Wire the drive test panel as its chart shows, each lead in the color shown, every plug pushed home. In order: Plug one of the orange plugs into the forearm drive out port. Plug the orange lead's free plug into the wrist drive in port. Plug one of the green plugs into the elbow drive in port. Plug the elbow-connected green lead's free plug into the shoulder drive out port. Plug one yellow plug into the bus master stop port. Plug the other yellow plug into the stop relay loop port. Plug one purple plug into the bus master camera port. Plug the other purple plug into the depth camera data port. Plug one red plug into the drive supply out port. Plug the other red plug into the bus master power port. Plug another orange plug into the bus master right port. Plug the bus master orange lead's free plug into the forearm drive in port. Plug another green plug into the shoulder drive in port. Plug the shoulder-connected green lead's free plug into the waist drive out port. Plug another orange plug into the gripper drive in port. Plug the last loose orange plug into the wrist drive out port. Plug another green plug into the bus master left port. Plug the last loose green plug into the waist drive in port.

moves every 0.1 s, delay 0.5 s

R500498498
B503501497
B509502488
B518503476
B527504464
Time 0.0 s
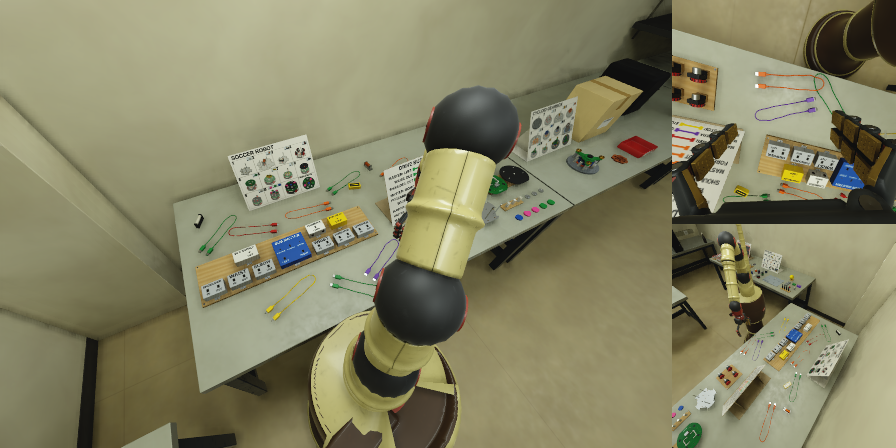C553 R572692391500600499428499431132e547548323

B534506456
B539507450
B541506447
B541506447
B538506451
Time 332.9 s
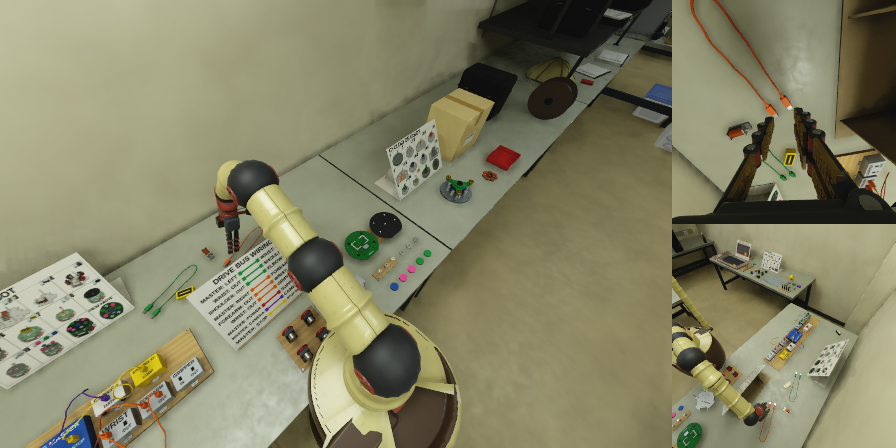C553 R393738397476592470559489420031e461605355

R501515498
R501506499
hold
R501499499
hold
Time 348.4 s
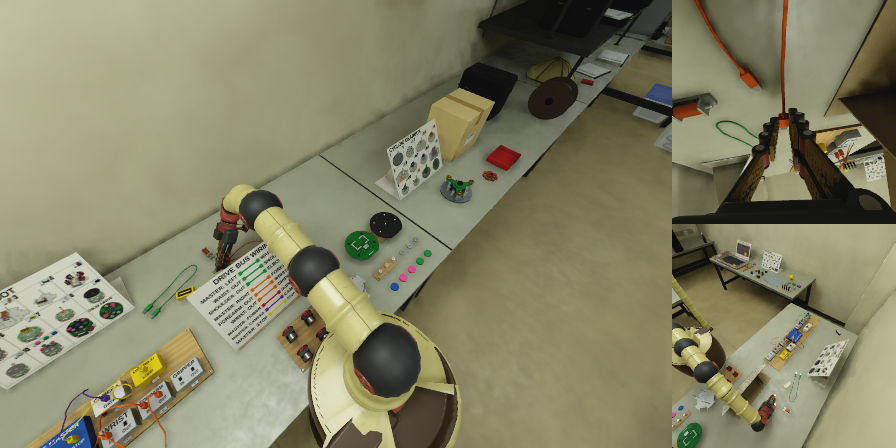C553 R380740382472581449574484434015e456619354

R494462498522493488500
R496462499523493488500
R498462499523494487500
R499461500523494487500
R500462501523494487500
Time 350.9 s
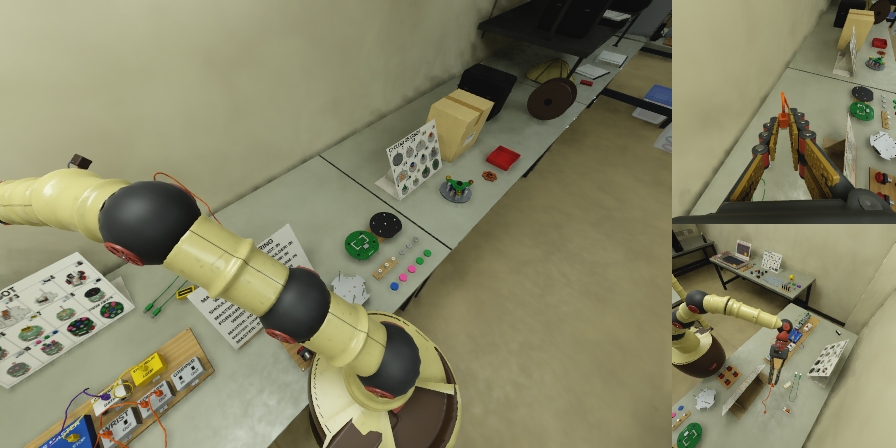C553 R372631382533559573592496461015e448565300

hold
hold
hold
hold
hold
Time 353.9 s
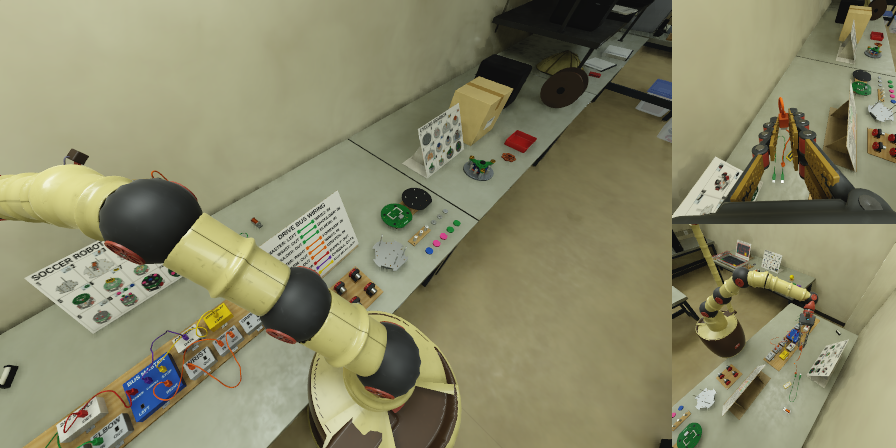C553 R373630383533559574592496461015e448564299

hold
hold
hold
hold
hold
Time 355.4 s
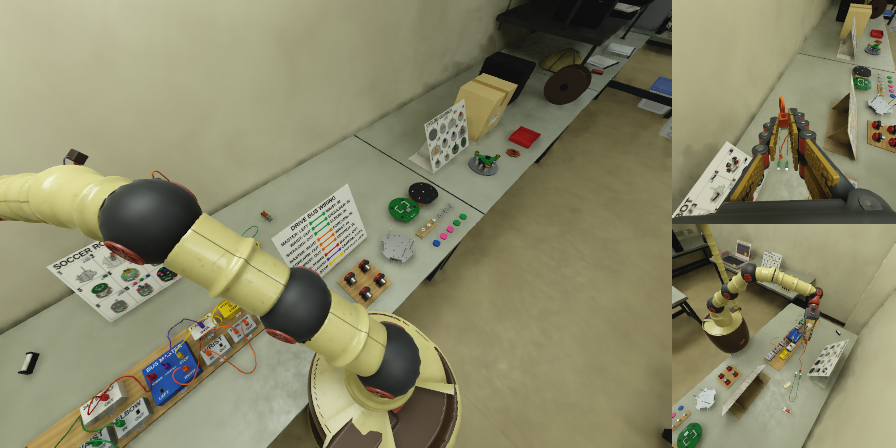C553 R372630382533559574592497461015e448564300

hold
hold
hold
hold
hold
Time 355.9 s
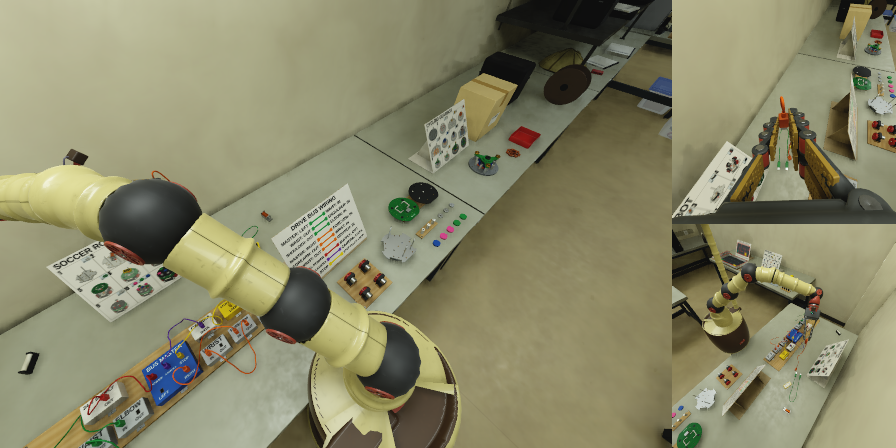C553 R372630382533559574592497461015e448564300

hold
hold
hold
hold
hold
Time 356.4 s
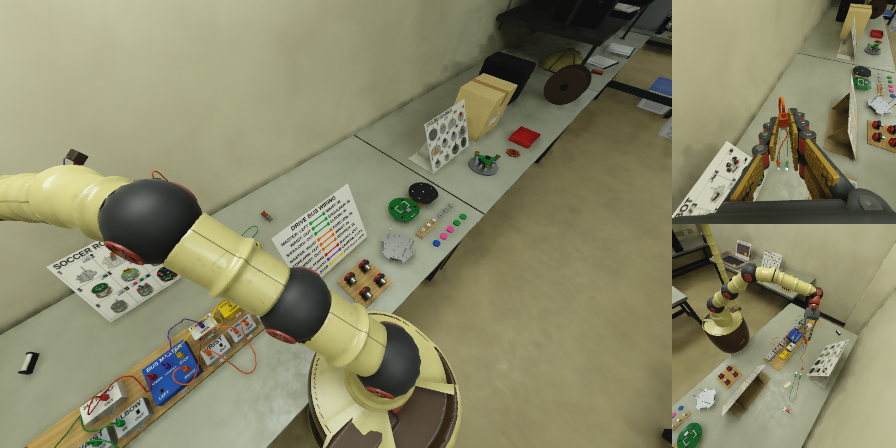C553 R372630382533559574592497461015e448564300

hold
hold
hold
hold
hold
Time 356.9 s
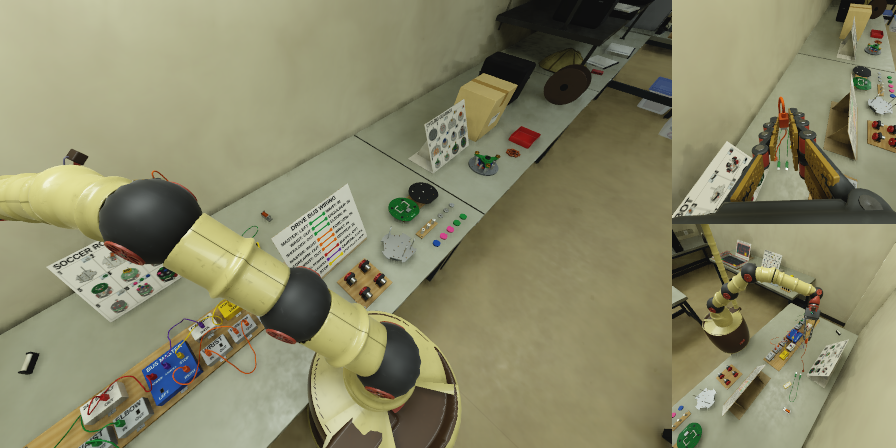C553 R372630382533559574592497461015e448564300

hold
hold
hold
hold
hold
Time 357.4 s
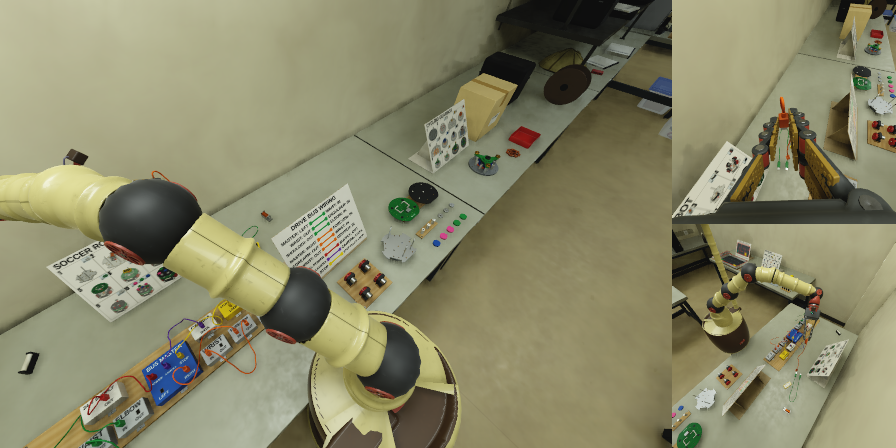C553 R372630382533559574592497461015e448564300

hold
hold
hold
hold
hold
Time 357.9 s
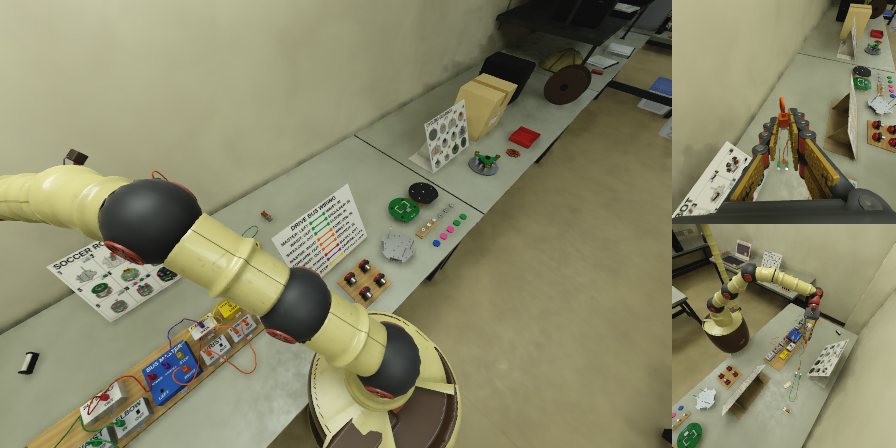C553 R372630382533559574592497461015e448564300

hold
hold
hold
hold
hold
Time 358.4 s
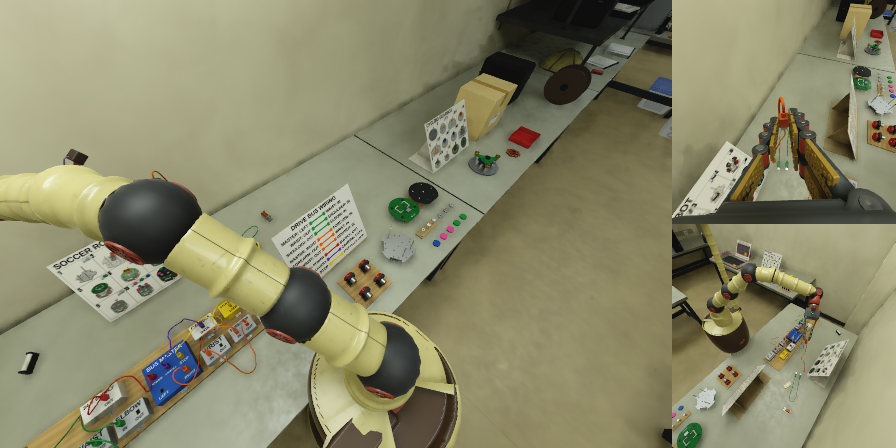C553 R372630382533559574592496461015e448564300

hold
hold
hold
hold
hold
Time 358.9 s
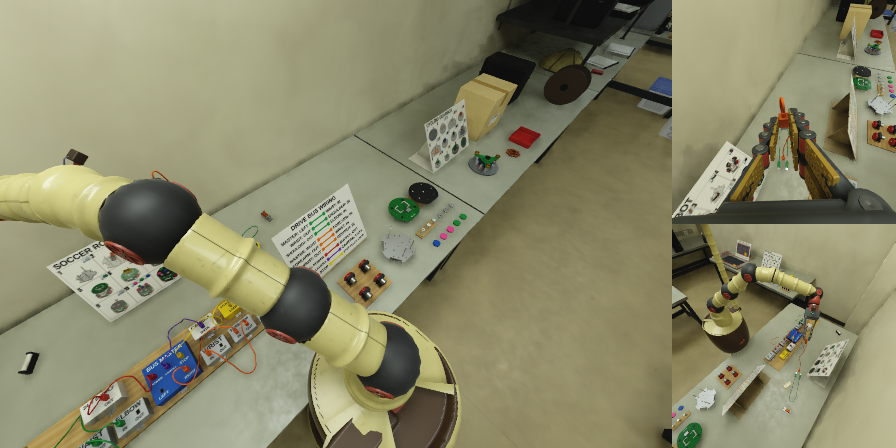C553 R372630382533559574592497461015e448564300

hold
hold
hold
hold
hold
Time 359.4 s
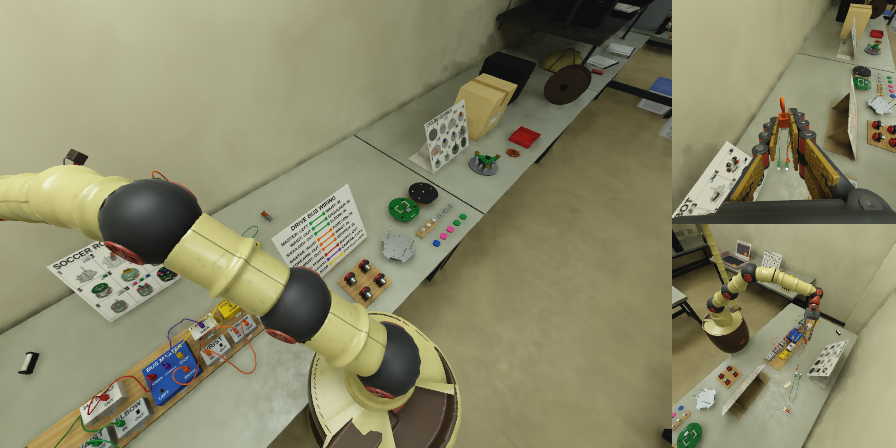C553 R372630382533559574592497461015e448564300

hold
hold
hold
hold
hold
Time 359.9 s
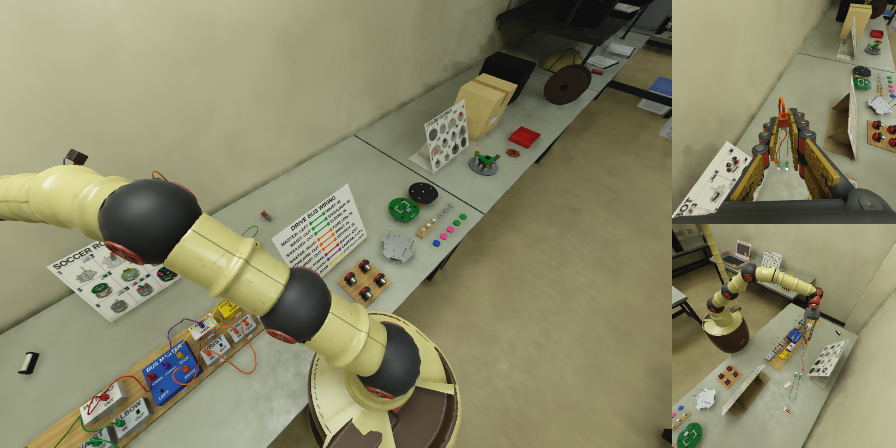C553 R372630382533559574592497461015e448564300

hold
hold
hold
hold
hold
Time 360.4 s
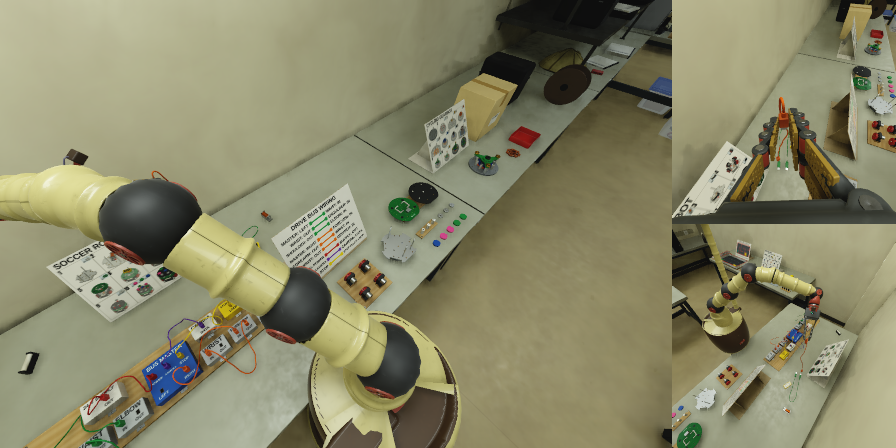C553 R372630382533559574592497461015e448564300

hold
hold
hold
hold
hold
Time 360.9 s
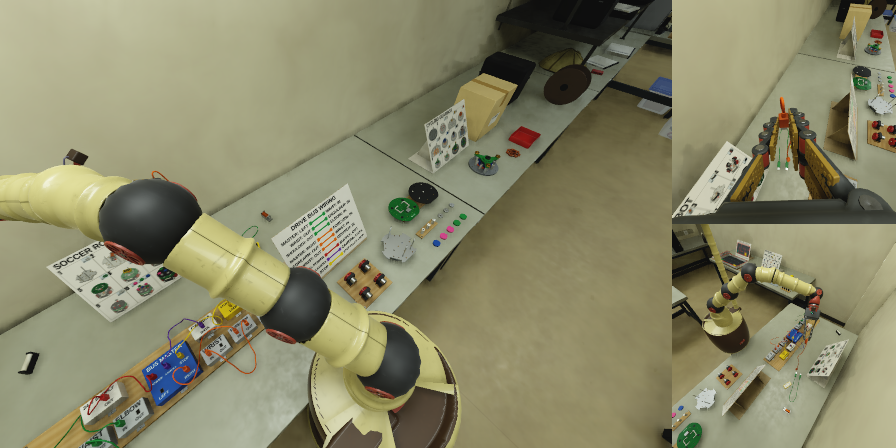C553 R372630382533559574592497461015e448564300

hold
hold
hold
hold
hold
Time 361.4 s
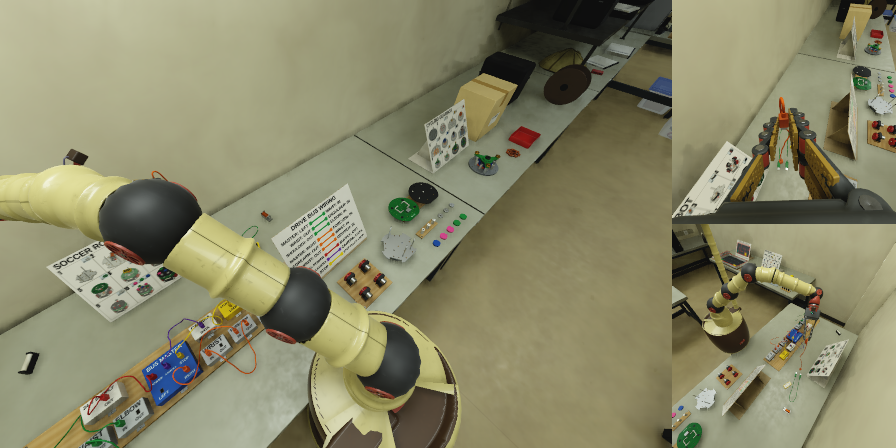C553 R372630382533559574592497461015e448564300

hold
hold
hold
hold
hold
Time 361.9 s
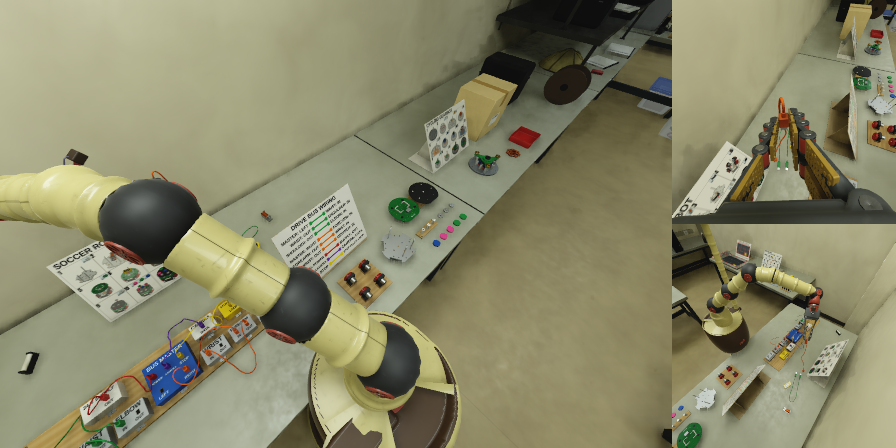C553 R372630382533559574592497461015e448564300

hold
hold
hold
hold
hold
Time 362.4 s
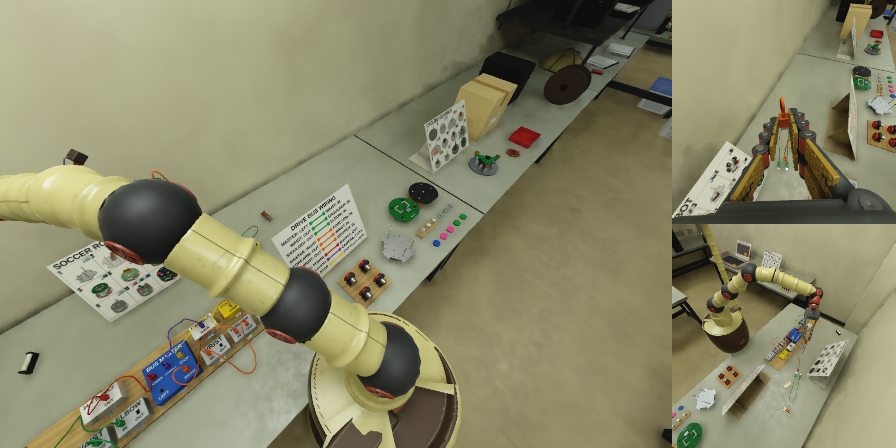C553 R372630382533559574592497461015e448564300

hold
hold
hold
hold
hold
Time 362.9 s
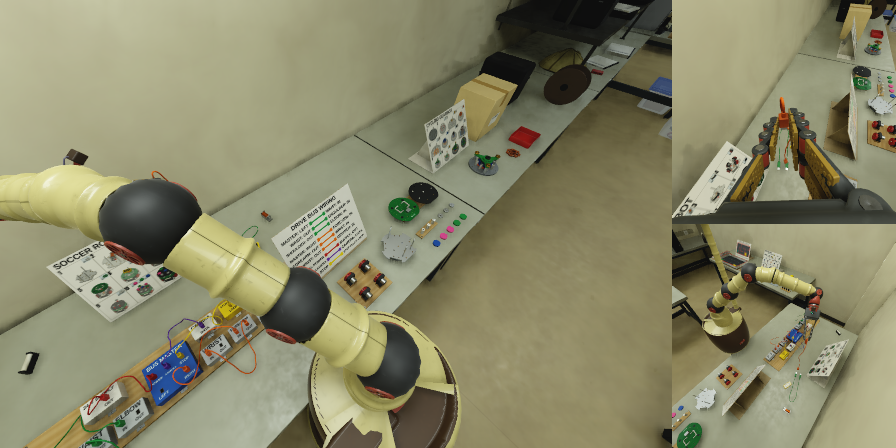C553 R372630382533559574592497461015e448564300

R506498498500502500500
R511498497500503500500
R516498495500504500500
R520498493500506500500
R526498490500507500500
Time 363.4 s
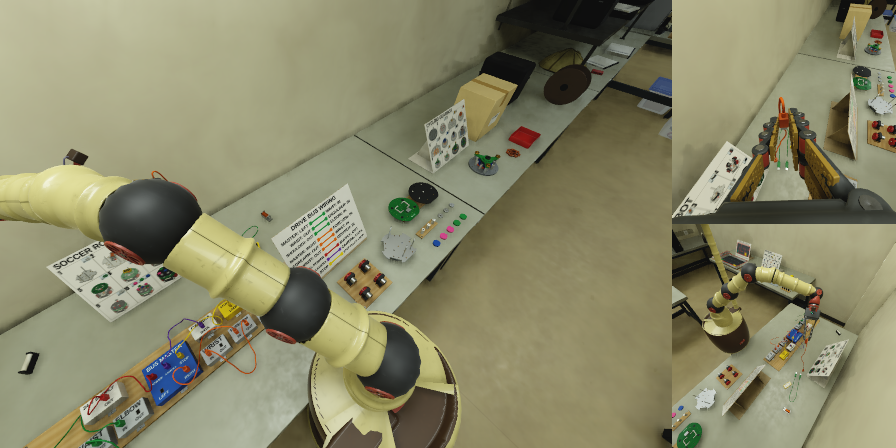C553 R372630382533559574592497461015e448564300

R530496489500507500500
R536485487500507500500
R541475485500507500500
R547479482499508500500
R552490481499509500500
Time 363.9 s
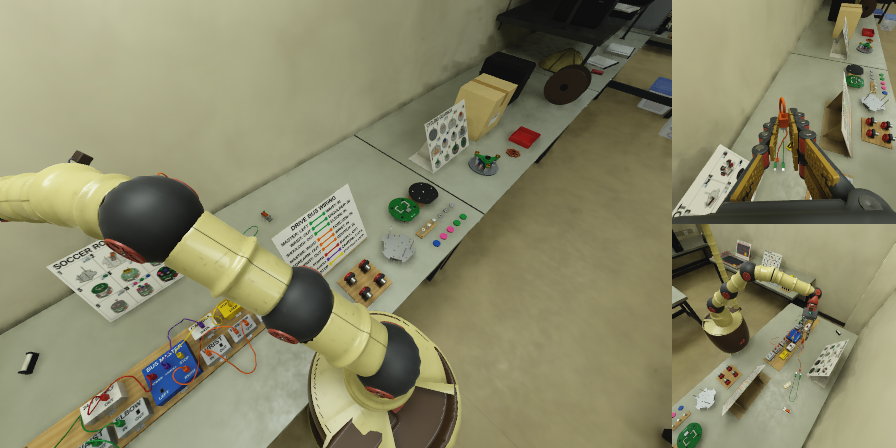C553 R379630380538559571589497455015e451561299

R556498480500509500500
R559499478500509499500
R563499476499510499500
R564495476499510500500
R564483477499510500500
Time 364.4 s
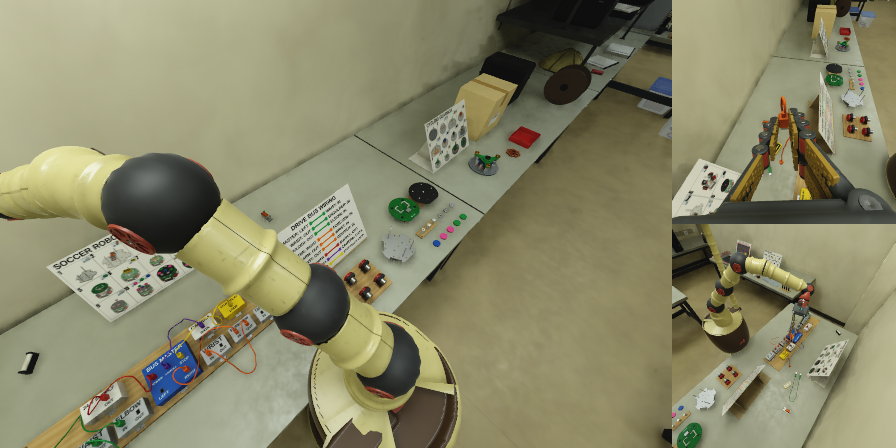C553 R401623371547559566582497443015e464548295

R564475477499510499500
R564497477499510499500
R563526477499510499500
R562534477500509499500
R561524477500509500500
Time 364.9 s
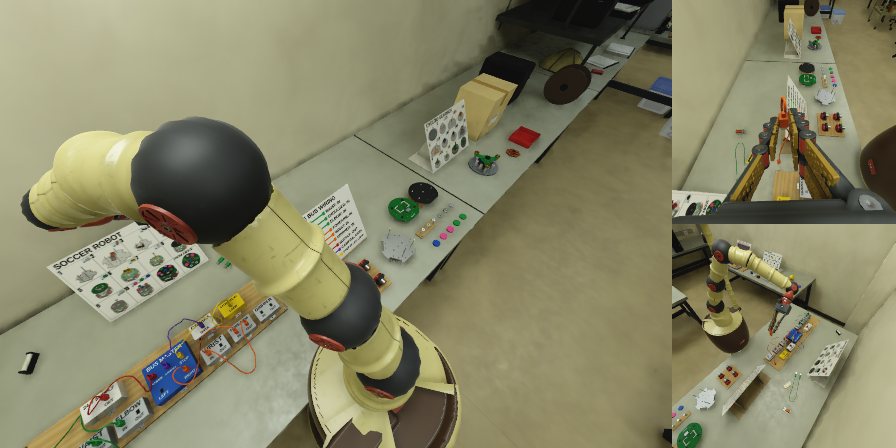C553 R433621360556559558573498432014e484535289

R560511478499509500500
R557502480499508500500
R551498482499508500500
R544500484499507500500
R537508487500507500500
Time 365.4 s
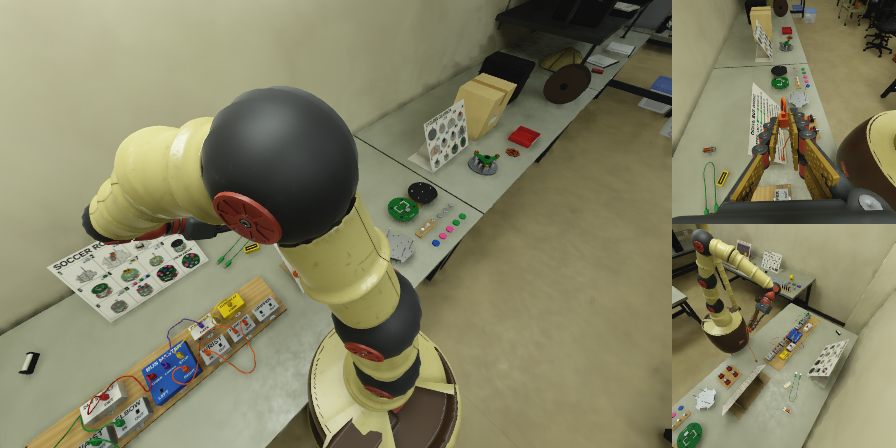C553 R461628349564558550563497422015e501529284

R532518489500506499500
R528529491500506499500
R524537493499505500500
R518540494
R512539495
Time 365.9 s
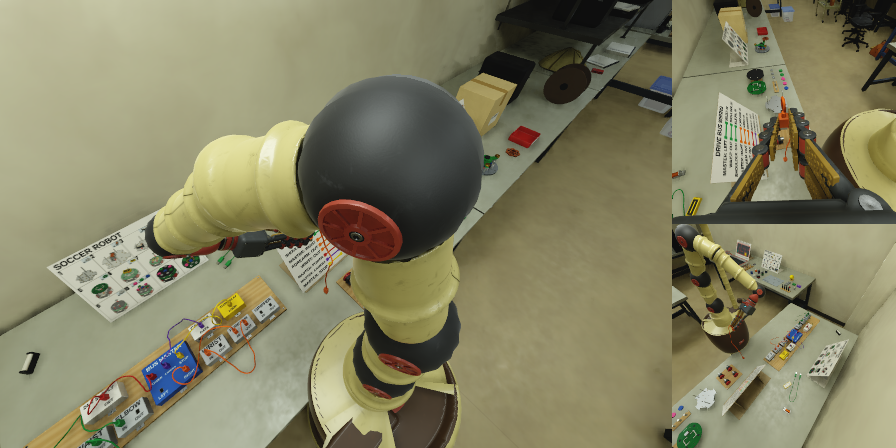C553 R487630340570559541552497415015e515526279

R500539496
R485539497
R465538498500499501500
R451537497
R446537496500497501500
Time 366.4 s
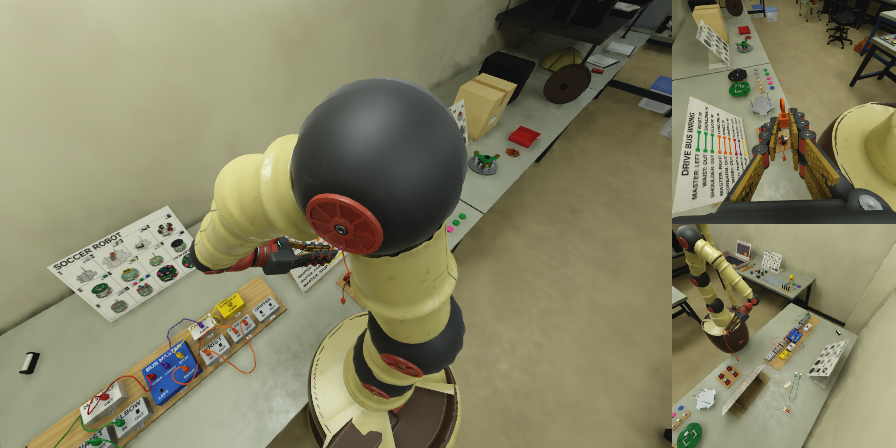C553 R499648336574558535545496411015e507528284

R446538497500496501500
R449540498499495502500
R451543498499495502500
R453545499500494502500
R454547500500494502500
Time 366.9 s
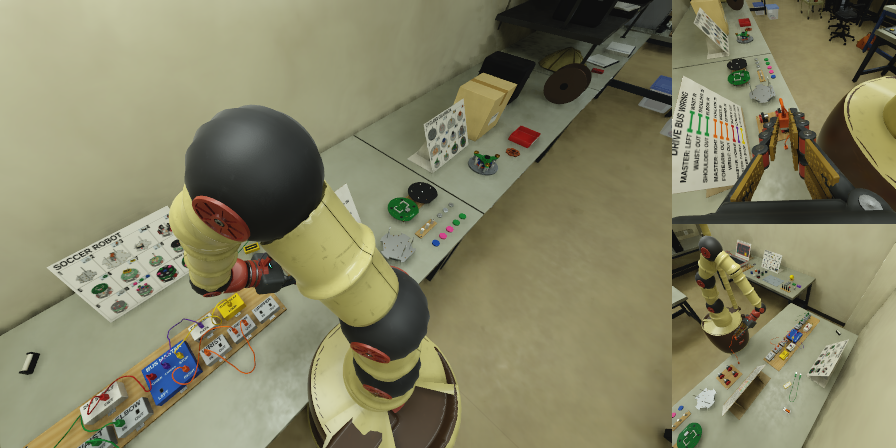C553 R483669334574558536546497411015e479540291

R455549500499494502500
R457550500499493501500
R460552501500493501500
R464553501500494502500
R470552500500494502500
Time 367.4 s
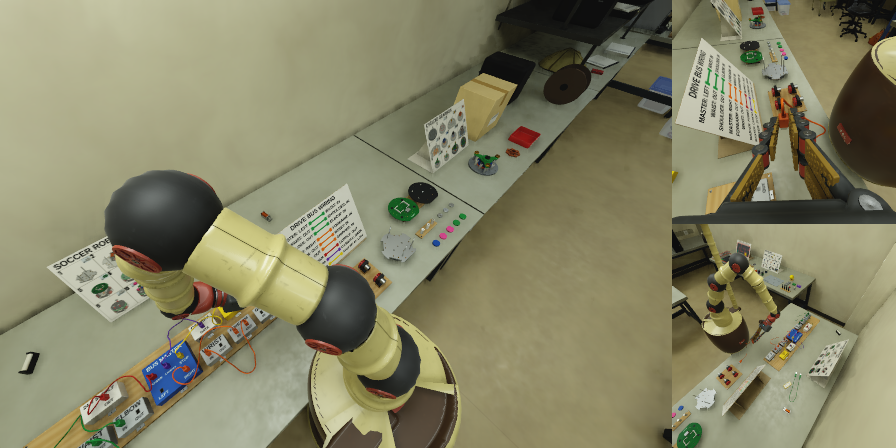C553 R457692333570557542553497415015e453561292

R476548500500494502500
R484541499499495501500
R490532500499496501500
R496517500
hold
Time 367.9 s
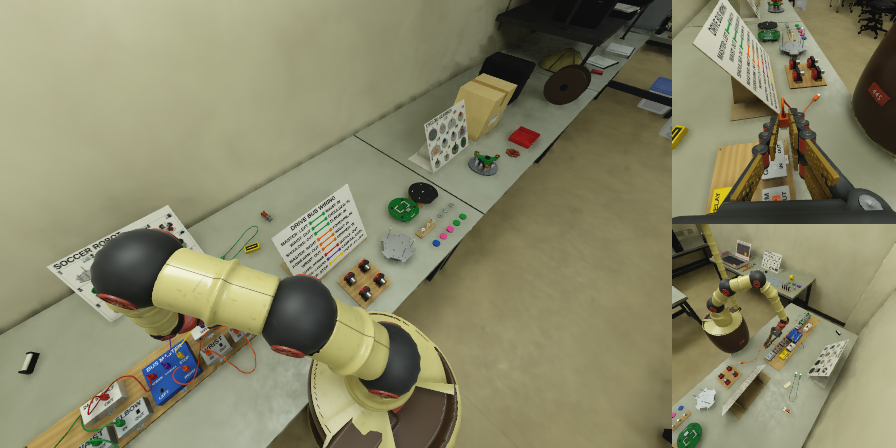C553 R436720333566558548561496421015e435587291

hold
hold
hold
R500499501
R500502500
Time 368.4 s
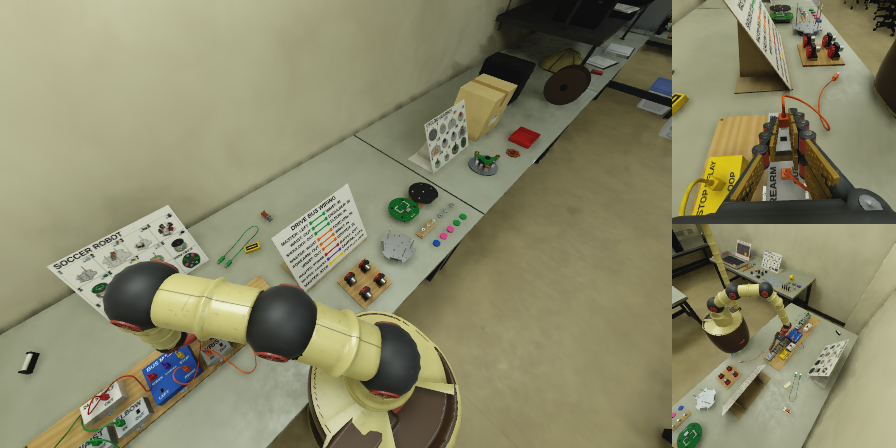C553 R430737333563558552566496425015e429600290

R500507500
R500507500
R501503500500499501500
hold
hold
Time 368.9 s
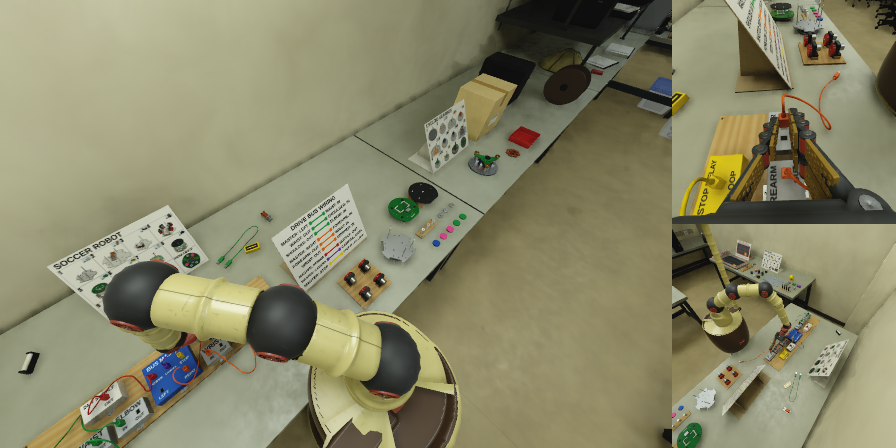C553 R429737333562559552566496425015e429601290

hold
R501499500
R500499500
R499499500
hold
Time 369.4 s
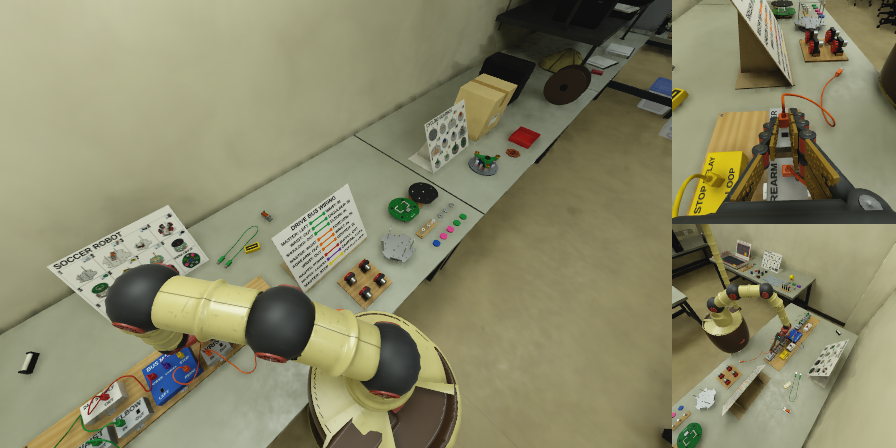C553 R429739333561559553567497426015e428602290

hold
hold
R501500500
R501502498501501500500
R501503497
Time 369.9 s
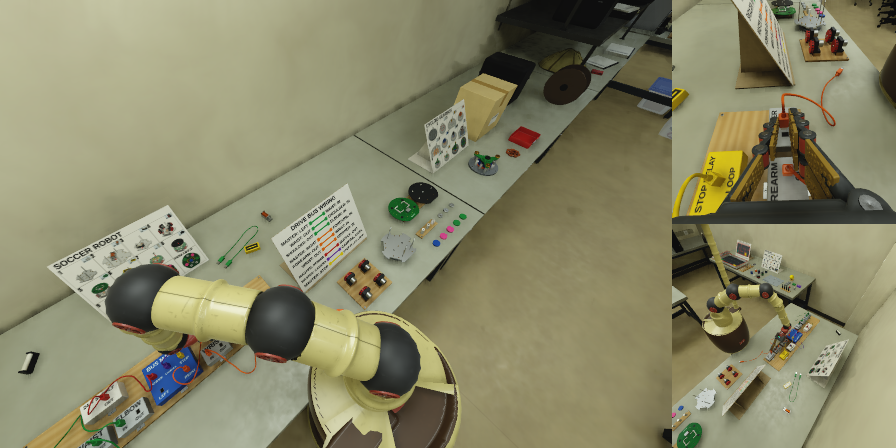C553 R428740333561559552567497426015e428603290

R500503497
R500503497
R501503498500501501500
R502503499
R503502500
R503502501
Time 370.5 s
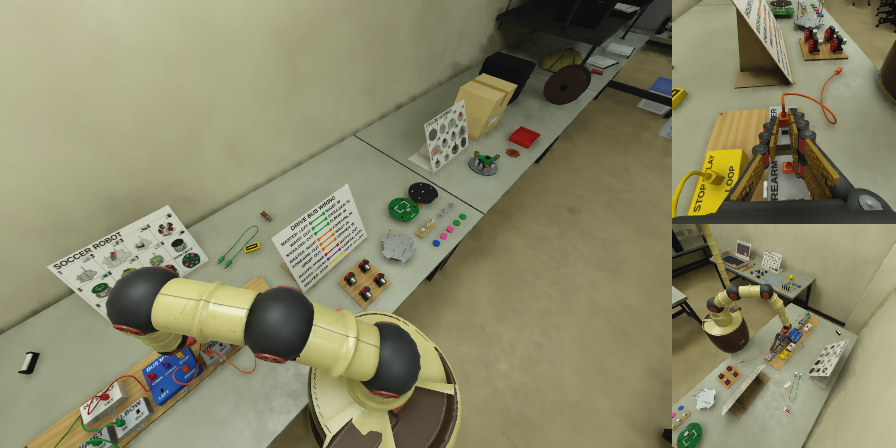C553 R428741332562558553566497425015e427605289

R502502501
R502501501
R502501501
R502502500
R501503500
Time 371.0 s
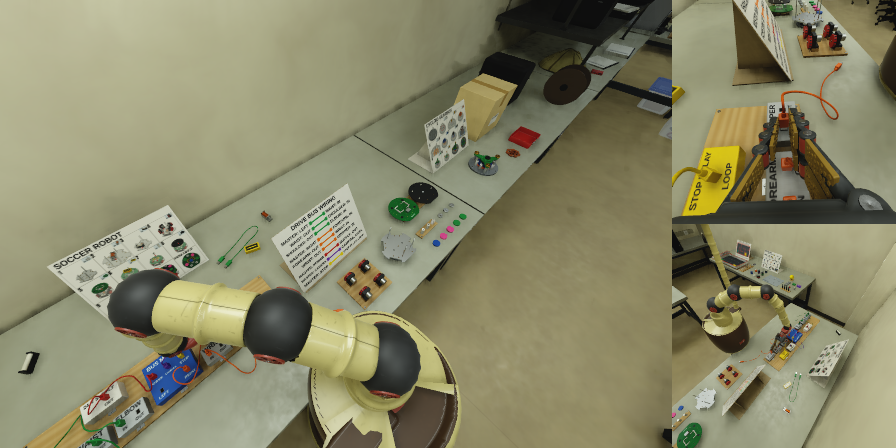C553 R428743332562559552565498424015e427606289

R501503500
R501504500
R501505500500500501500
R502505500499500502500
R502505500
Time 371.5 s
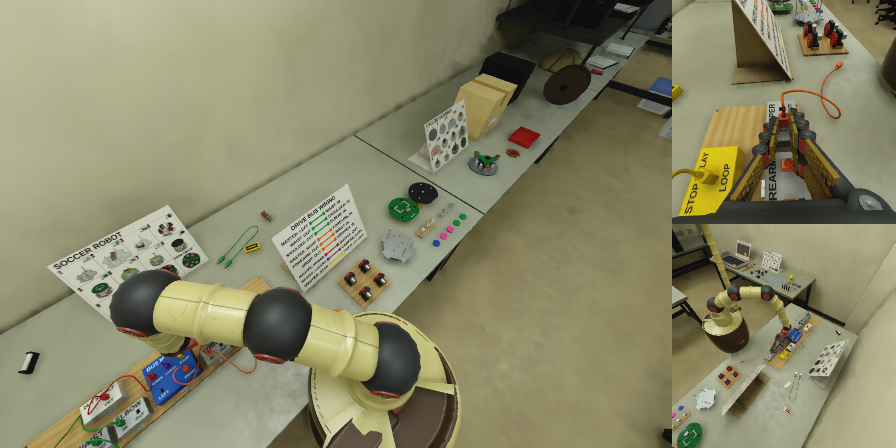C553 R428745332562559552565498424015e427608290

R502506500498500502500
R502508500498500502500
R502508501498500502500
R502506500
hold
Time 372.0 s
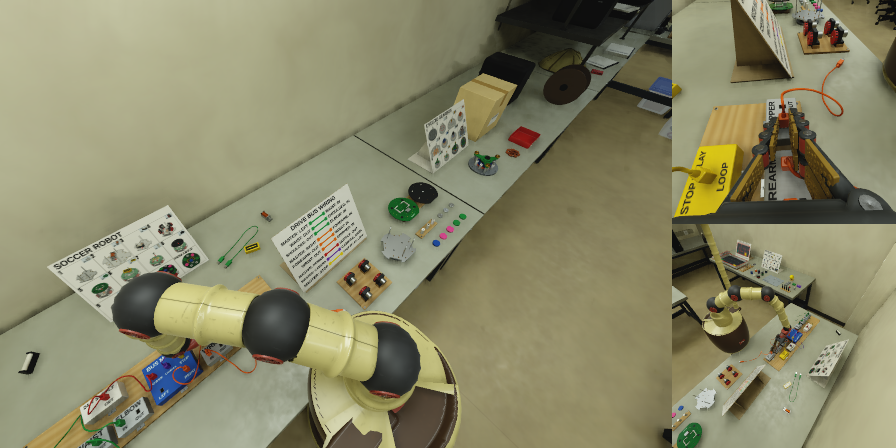C553 R428747332562559552565498424014e426609290

hold
R502502500
R502499500499500501510
R502499499499500501508
hold
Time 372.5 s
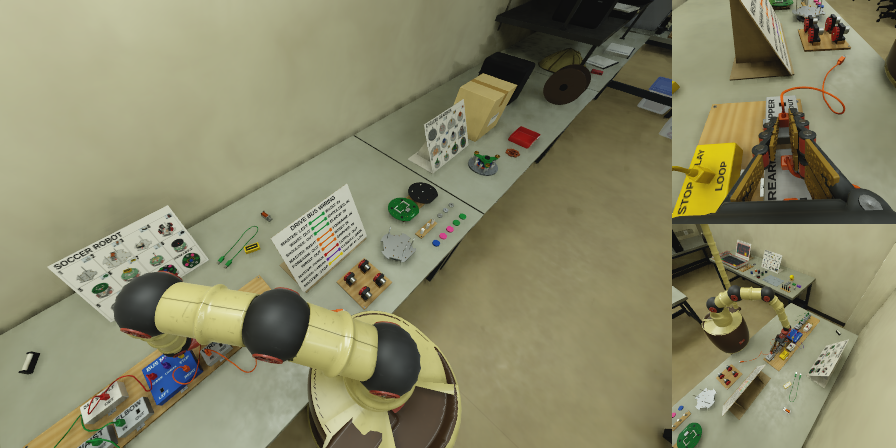C553 R427748332562559552565498424014e425610290

hold
hold
R502498500
hold
R504496502
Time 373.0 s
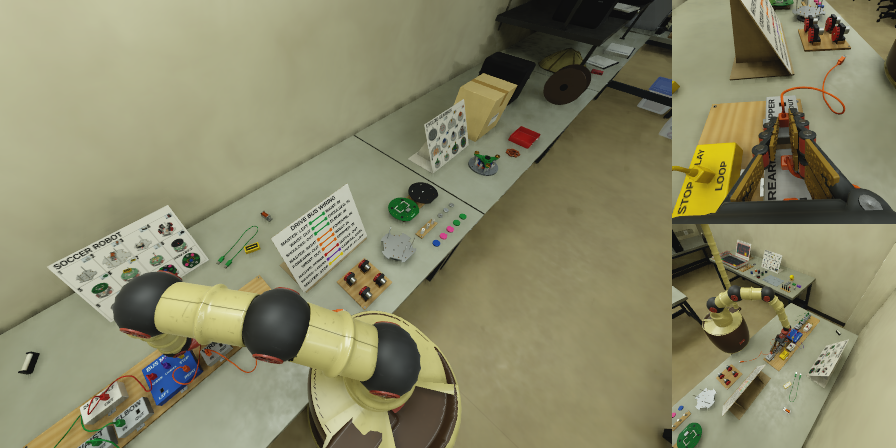C553 R428748332561560552566498424015e426609290

R505495502
hold
R502497501
hold
R501498500500500500477
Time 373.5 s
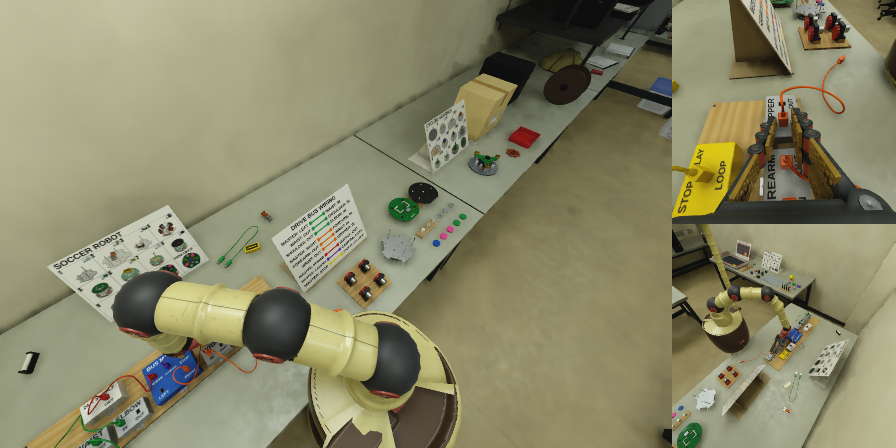C553 R429748332561560551565498424023e427609290

hold
hold
hold
hold
hold
hold
